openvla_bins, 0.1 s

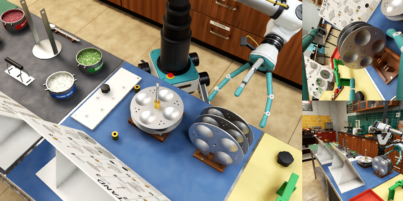R 241 14 902, -54 82 -19, 21 34 92, 175, tips 0 -97 199, 84 48 199, -84 48 199. Base. Camera 879, 0 -62 -79

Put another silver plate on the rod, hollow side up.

127 137 134 117 120 133 255 128 128 128 128 128 128 128 128 128 128 128 128
